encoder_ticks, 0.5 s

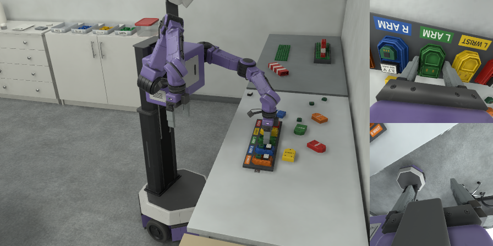R joints 162 -17 -49 111 50 -84 -31, 372 -445 1069, 0 0 -100, 0 -100 0, 94. L joints 82 1 90 51 52 102 -145, 588 -21 814, 0 0 -100, -27 96 0, 61. Torso joints 682. Base. Camera 1151 -1521 1778, -50 72 -48, 83 55 -5
3890,1859,1490,3313,2619,1091,1693,94,2980,2055,3070,2633,2639,3213,396,61,682,0,0,2048

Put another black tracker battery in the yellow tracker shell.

3892,1856,1491,3313,2620,1088,1696,94,2999,2306,3105,2962,2607,3287,608,48,682,0,0,2048
